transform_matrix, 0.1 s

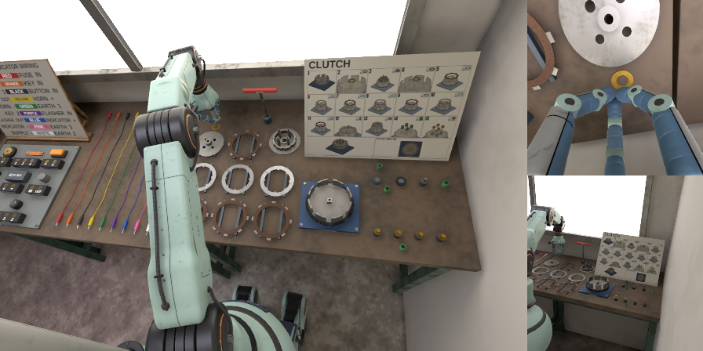R 629 200 51, 0 0 -100, 70 72 0, 3, tips 0 -10 147, 8 5 146, -8 4 147. Base. Camera 21 -212 810, 45 23 -87, 15 -97 -18
matrix: -0.718 0.696 -0.003 0.629 0.696 0.718 0.003 0.200 0.004 0.000 -1.000 0.051; gripper: 0.003; thumb: 0.000 -0.010 0.147; index: 0.008 0.005 0.146; middle: -0.008 0.004 0.147
base: 0.000 0.000 0.000

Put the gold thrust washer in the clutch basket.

matrix: -0.752 0.660 -0.003 0.629 0.660 0.752 0.003 0.202 0.004 0.000 -1.000 0.052; gripper: 0.031; thumb: 0.000 -0.024 0.147; index: 0.021 0.012 0.146; middle: -0.021 0.012 0.147
